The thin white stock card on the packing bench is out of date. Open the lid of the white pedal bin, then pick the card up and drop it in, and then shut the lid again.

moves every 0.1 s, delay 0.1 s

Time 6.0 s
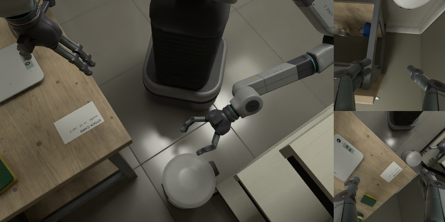C569 R437633333500600500598500480126t500425646i512574647m488574647e401600417 L522736312424545454554506416078t500548645i512453646m488453646e648692388

L519537507519486499500e495522519
L518535510518488499500e495519519
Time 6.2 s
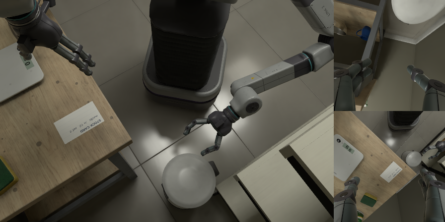C569 R437633333500600500598500480126t500425646i512574647m488574647e401600417 L526745313429552453563517424078t500548645i512453646m488453646e647696392

L519534512517488498500e496517518
L518532514515490498500e496515517
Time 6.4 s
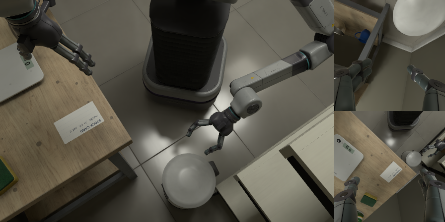C569 R437633333500600500598500480126t500425646i512574647m488574647e401600417 L530752315433559455569526432078t500548645i512453646m488453646e646700396

L517528514514491498500e497513516
L515523514512493498500e497511514
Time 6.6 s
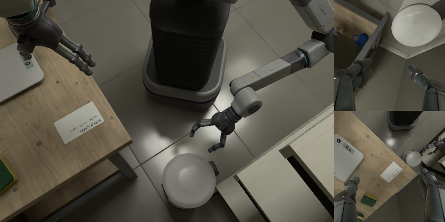C569 R437633333500600500598500480126t500425646i512574647m488574647e401600417 L534759318437564457573532440078t500548645i512453646m488453646e646703400

L512518512510494499500e497508511
L509514511508495499500e497507509
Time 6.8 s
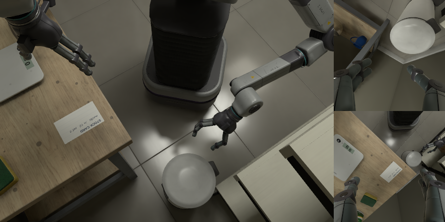C569 R437633333500600500598500480126t500425646i512574647m488574647e401600416 L537764321440569459577535446078t500548645i512453646m488453646e646705403

L507509507506497499500e497505505
L504506506
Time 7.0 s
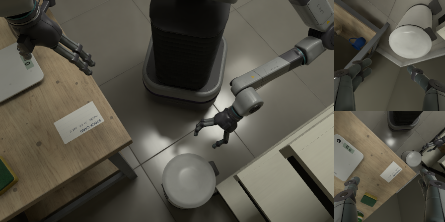C569 R437633333500600500598500480126t500425646i512574647m488574647e401600417 L539767323441571461578538451078t500548645i512453646m488453646e646706405

L502501502
hold
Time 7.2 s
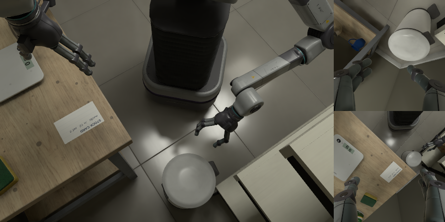C569 R437633333500600500598500480126t500425646i512574647m488574647e401600416 L539768323442572462579539452078t500548645i512453646m488453646e645707407

hold
hold
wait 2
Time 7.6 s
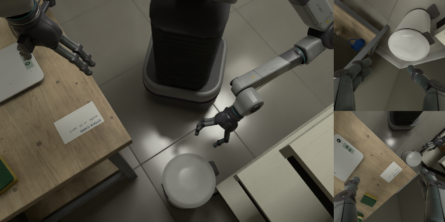C569 R437633333500600500598500480126t500425646i512574647m488574647e401600416 L539768323442572462579538452078t500548645i512453646m488453646e646707407

L501499500
hold
hold
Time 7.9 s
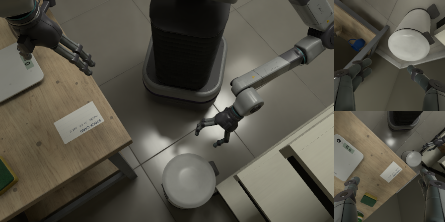C569 R437633333500600500598500480126t500425646i512574647m488574647e401600416 L540768323442572462579538452078t500548645i512453646m488453646e646707407

hold
L502503498502498501500
L506510495504495502500
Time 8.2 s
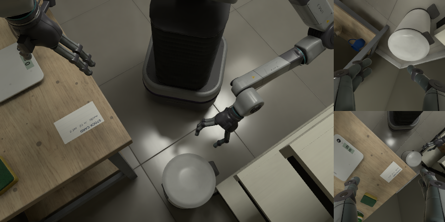C569 R437633333500600500598500480126t500425646i512574647m488574647e401600416 L540768323442572462579539452078t500548645i512453646m488453646e646707406

L511520490506492503500
L515528487508489505500
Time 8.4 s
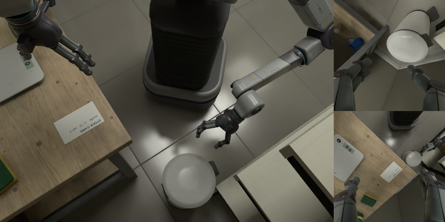C569 R437633333500600500598500480126t500425646i512574647m488574647e401600416 L541771322442572462580541457078t500548645i512453646m488453646e645707406

L518534485509487506500
L519536485510486506500
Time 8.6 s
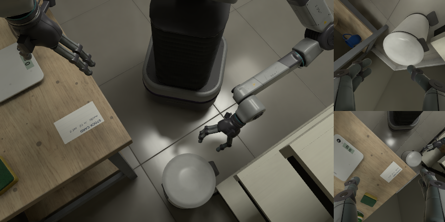C569 R437633333500600500598500480126t500425646i512574647m488574647e401600416 L544778318442572462582547466078t500548645i512453646m488453646e644709407

L519536486510485507500
L520537487509485507500
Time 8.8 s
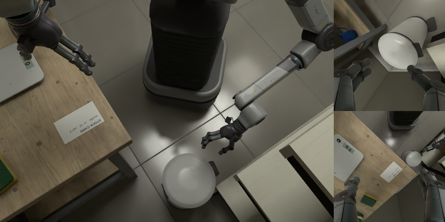C569 R437633333500600500598500480126t500425646i512574647m488574647e401600416 L548786315443573461582553478078t500548645i512453646m488453646e642711407

L519537489509485507500
L519536489508485506500
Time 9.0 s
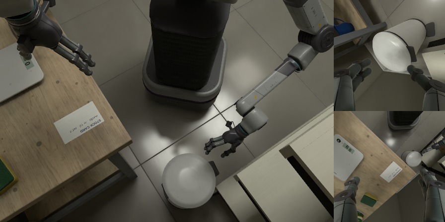C569 R437633333500600500598500480126t500425646i512574647m488574647e401600416 L552793313443572460581558490078t500548645i512453646m488453646e640713407

L519535491508484506500
L518535493508484506500
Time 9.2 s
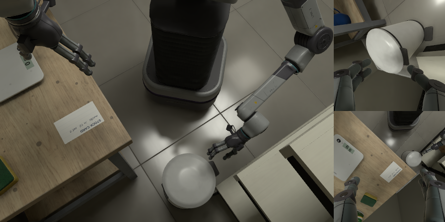C569 R437633333500600500598500480126t500425646i512574647m488574647e401600417 L556801310444572459579562502078t500548645i512453646m488453646e637715407

L518534494507484507500
L517531495505485506500
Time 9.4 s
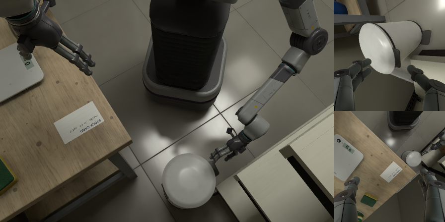C569 R437633333500600500598500480126t500425646i512574647m488574647e401600416 L560809309446572456574565515078t500548645i512453646m488453646e634718407

L513522497504489504500
L508514499503493503500
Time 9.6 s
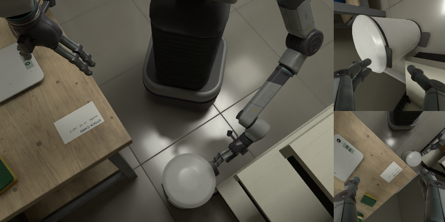C569 R437633333500600500598500480126t500425646i512574647m488574647e401600417 L563815308447571454570568525078t500548645i512453646m488453646e631720408

L504505499501496501500
L501501501
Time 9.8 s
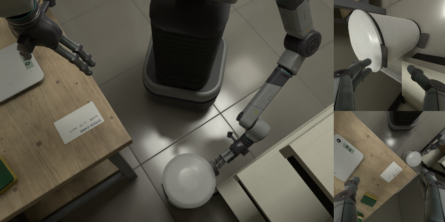C569 R437633333500600500598500480126t500425646i512574647m488574647e401600417 L565818307448571453567568529078t500548645i512453646m488453646e629721407

hold
hold
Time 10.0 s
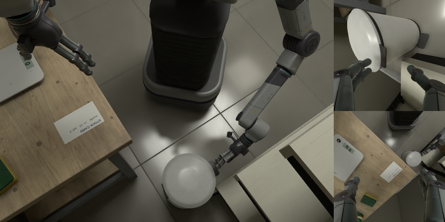C569 R437633333500600500598500480126t500425646i512574647m488574647e401600417 L565818307448571452567568529078t500548645i512453646m488453646e628722408

L494501498500499500500
L488504495500498500500
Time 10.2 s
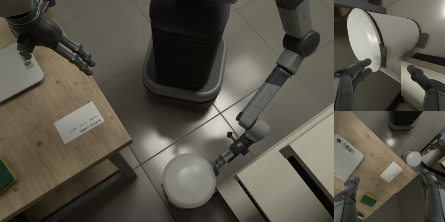C569 R437633333500600500598500480126t500425646i512574647m488574647e401600417 L565818307448571452567568529078t500548645i512453646m488453646e628722408

L480504492500498500500
L475503489
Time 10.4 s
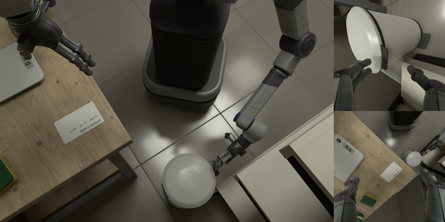C569 R437633333500600500598500480126t500425646i512574647m488574647e401600416 L562819306449571452567568530078t500548645i512453646m488453646e626723408

L472501488500499500500
L472500488
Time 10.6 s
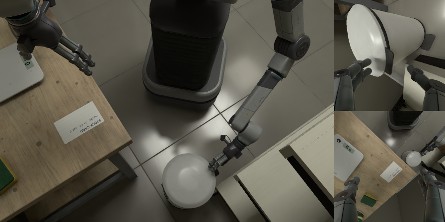C569 R437633333500600500598500480126t500425646i512574647m488574647e401600416 L556820303449571451566568531078t500548645i512453646m488453646e621725406

L477498490
L483496492
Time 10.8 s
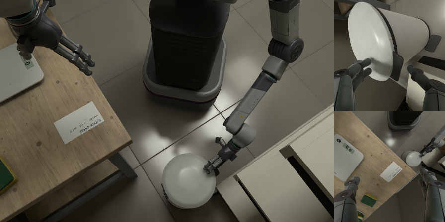C569 R437633333500600500598500480126t500425646i512574647m488574647e401600416 L551820301449571451566568531078t500548645i512453646m488453646e616727405

L491490497
L497480499501501500500
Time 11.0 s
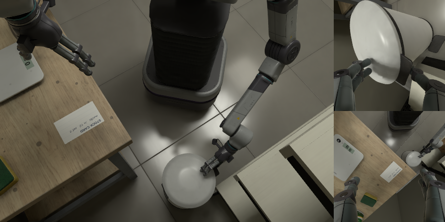C569 R437633333500600500598500480126t500425646i512574647m488574647e401600417 L548820299450571451566568531078t500548645i512453646m488453646e612728403

L498463499501502501500
L497449498502503502500e519492502
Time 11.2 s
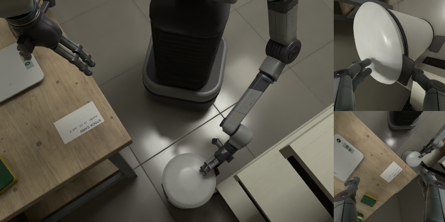C569 R437633333500600500598500480126t500425646i512574647m488574647e401600417 L548815299449572452567568531079t500549645i512453646m488453646e613728404

L492443497503503502500t500498500e517491498
L488440494503503502500
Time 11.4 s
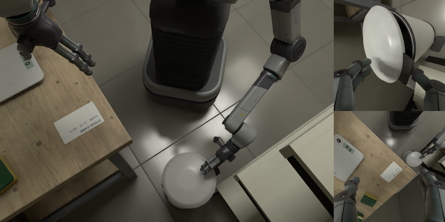C569 R437633333500600500598500480126t500425646i512574647m488574647e401600417 L547805299447572454566568531079t500549645i512453646m488453646e617727405

L484442492503503502500
L480444490502503502500t500498500
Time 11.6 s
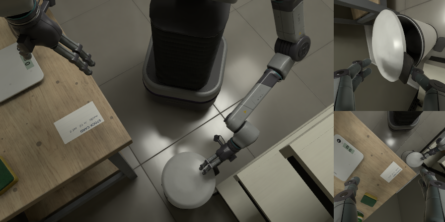C569 R437633333500600500598500480126t500425646i512574647m488574647e401600417 L544793298446572457566569531079t500549645i512453646m488453646e621725404

L475447488502503502500
L471450487502503502500
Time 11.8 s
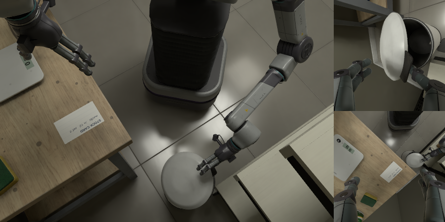C569 R437633333500600500598500480126t500425646i512574647m488574647e401600417 L539782295444572459566569531079t500549645i512453646m488453646e622723402

L467453485
L463455483501502502500t500497500
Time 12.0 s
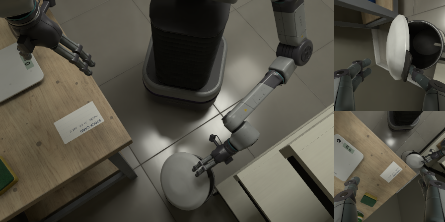C569 R437633333500600500598500480126t500425646i512574647m488574647e401600417 L533773292442572461565569531079t500549645i512453646m488453646e621722397

L459459481
L457464480501502501500
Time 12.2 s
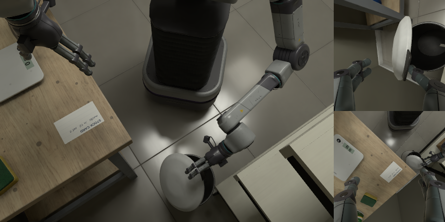C569 R437633333500600500598500480126t500425646i512574647m488574647e401600417 L526764289441571462565570530078t500549645i512453646m488453646e616722392

L455470480501501501500
L454474479500500502500
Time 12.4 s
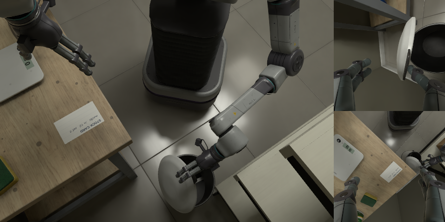C569 R437633333500600500598500480126t500425646i512574647m488574647e401600417 L516757284440571463565570530078t500548645i512453646m488453646e610721386

L452479479
L454483479499500501500
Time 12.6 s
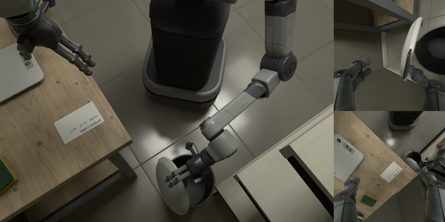C569 R437633333500600500598500480126t500425646i512574647m488574647e401600417 L507753280439570463564571530077t500548645i512453646m488453646e602720380

L463489484
L475494490499500501500
